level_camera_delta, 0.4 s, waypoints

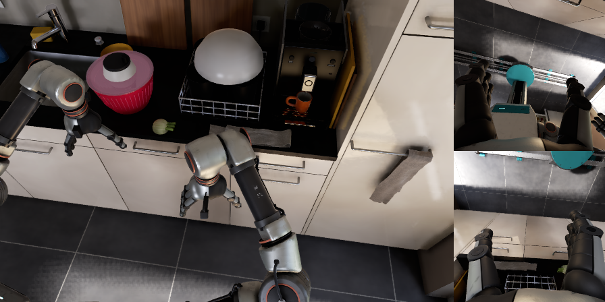R -50 821 408, 0 100 0, -100 0 -2, 126, tips 0 -75 145, 23 74 147, 0 74 147, -23 74 147. L -386 778 579, 0 100 0, 100 0 2, 126, tips 0 76 145, 23 -74 147, 0 -74 147, -23 -74 147. Base. Camera 1917, 0 81 58, 100 1 0

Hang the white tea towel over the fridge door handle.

R500500500500500500500 L500500500 B479376554
